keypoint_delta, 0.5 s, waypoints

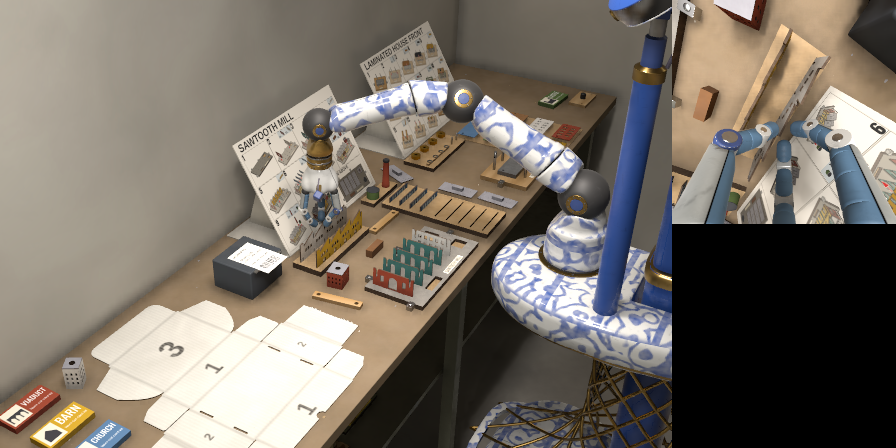R -48 1110 1799, 0 100 0, -85 0 52, 16, tips 0 -15 147, 15 8 147, -14 8 147. Base. Camera 1180, -1 53 85, 100 1 0

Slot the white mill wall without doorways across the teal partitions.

R500519500486501508514501492t500504499i491495500m509495500 B500500500
